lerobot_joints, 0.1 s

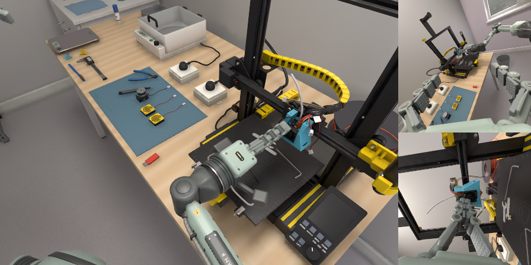R joints 31 87 -34 136 -4 -83 20, 550 -468 214, 82 -58 0, 20 28 -94, 0. L joints 71 45 -22 102 126 -79 142, 476 95 386, 2 -97 -25, -97 4 -25, 116. Torso joints 223. Camera 167 -421 599, 64 22 -74, 29 -96 -4
{"right_j1.pos": 30.9, "right_j2.pos": 87.0, "right_j3.pos": -33.9, "right_j4.pos": 135.8, "right_j5.pos": -3.7, "right_j6.pos": -82.9, "right_j7.pos": 20.2, "right_grip.pos": 0, "left_j1.pos": 71.2, "left_j2.pos": 44.9, "left_j3.pos": -21.8, "left_j4.pos": 102.3, "left_j5.pos": 126.4, "left_j6.pos": -78.7, "left_j7.pos": 142.0, "left_grip.pos": 100, "t1.pos": 223.2}

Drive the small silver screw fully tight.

{"right_j1.pos": 31.0, "right_j2.pos": 85.9, "right_j3.pos": -33.5, "right_j4.pos": 133.4, "right_j5.pos": -3.7, "right_j6.pos": -81.5, "right_j7.pos": 22.4, "right_grip.pos": 0, "left_j1.pos": 71.3, "left_j2.pos": 44.6, "left_j3.pos": -22.2, "left_j4.pos": 102.0, "left_j5.pos": 126.2, "left_j6.pos": -78.7, "left_j7.pos": 142.0, "left_grip.pos": 100, "t1.pos": 223.2}
